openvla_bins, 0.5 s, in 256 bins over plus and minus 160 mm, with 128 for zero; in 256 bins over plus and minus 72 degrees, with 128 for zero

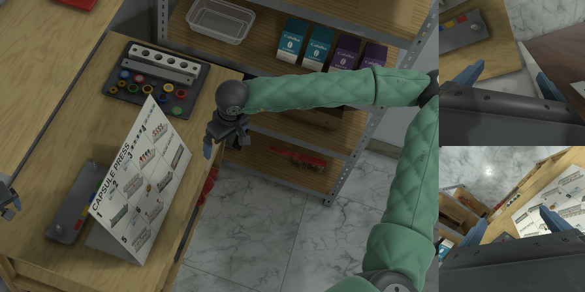R 13 -7 1563, -9 54 84, -76 51 -41, 110. L -591 193 1511, -10 54 84, -76 50 -41, 110. Base. Camera 1635, 10 -54 -84

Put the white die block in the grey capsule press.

128 128 128 128 128 128 255 128 128 128 128 128 128 255 148 34 141
